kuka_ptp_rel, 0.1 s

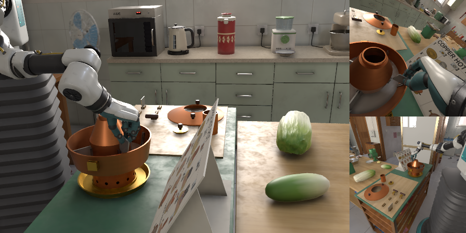R joints 24 61 54 89 -75 -52, 421 -617 180, 0 15 -99, 94 34 5, 0, tips 15 39 124, 23 51 125, 6 53 125, -10 43 56, -22 42 51. Torso joints 444. Base. Camera 422 -1490 567, 15 92 -36, 98 -17 -4

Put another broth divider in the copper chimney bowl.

PTP_REL {A1 1.86, A2 -0.60, A3 -2.24, A4 -0.67, A5 -1.29, A6 -0.81}
GRIP(0.2)
